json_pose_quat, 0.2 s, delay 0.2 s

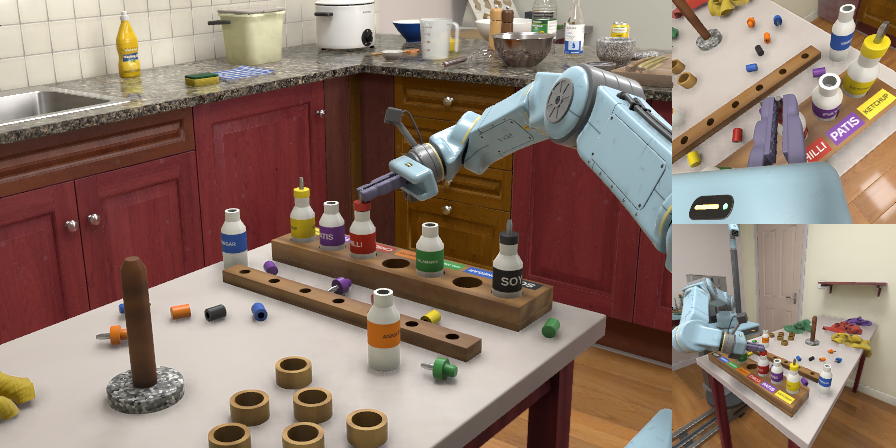R 712 -267 137, 49 82 -31, 86 -51 0, 6. Camera -103 737 506, 63 -71 -31, -76 -65 -3
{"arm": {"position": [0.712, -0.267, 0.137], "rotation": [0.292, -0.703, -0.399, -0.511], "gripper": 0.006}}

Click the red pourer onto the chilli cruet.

{"arm": {"position": [0.713, -0.267, 0.121], "rotation": [0.291, -0.703, -0.399, -0.511], "gripper": 0.000}}
